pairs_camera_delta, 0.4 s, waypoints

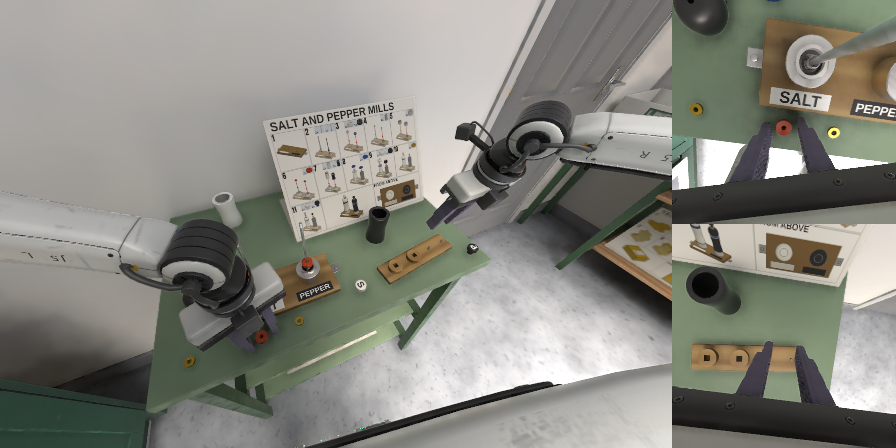R 249 -8 537, -12 46 88, 91 -30 28, 34. L -143 212 427, 0 69 72, 77 -46 44, 38. Base. Camera 469, 0 -69 -72

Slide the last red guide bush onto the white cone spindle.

R: position x=+0 y=+0 z=+0 rotation rx=+0.1 ry=+0.0 rz=+0.0 | L: position x=+0 y=+0 z=+0 rotation rx=+0.1 ry=+0.1 rz=-0.6 grip=-23 | base forward=+0 left=+0 turn_left=+0.0
